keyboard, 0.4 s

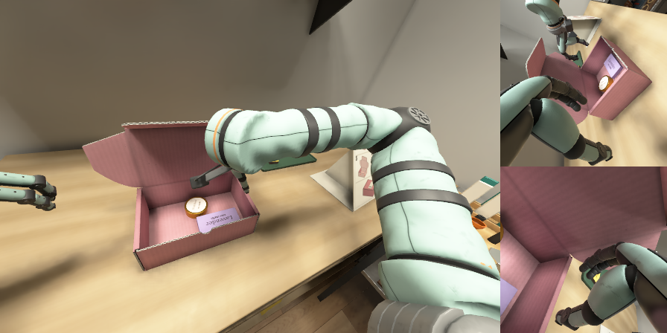R 26 268 309, 31 94 13, -23 -6 97, 57, tips 13 5 104, 18 74 105, 3 74 105. L -276 222 130, 0 95 32, -82 19 -55, 61, tips 12 -3 104, 18 -76 105, 3 -76 105. Base. Head -32 22. Camera 390, 10 60 80, 99 -16 0

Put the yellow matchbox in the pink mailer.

R> d86 r2 w58 e27 j10 z5 thumb 0 -2 0 index 0 3 0 middle 0 1 0
